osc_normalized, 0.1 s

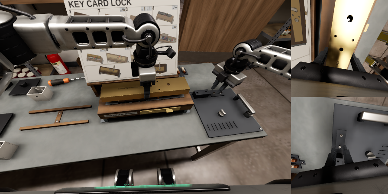R 478 -362 42, 0 0 -100, -90 -44 0, 22. L 410 -8 134, 0 0 -100, -99 -10 0, 66. Base. Head -1 53. Camera 115 -2 467, 60 -1 -80, -2 -100 0

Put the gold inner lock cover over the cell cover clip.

[0.000, 0.000, 0.000, 0.000, 0.000, 0.000, 0.60, 0.003, 0.003, -0.017, 0.000, 0.000, 0.000, -0.01, 0.000, 0.000, 0.000, 0.000, 0.000]
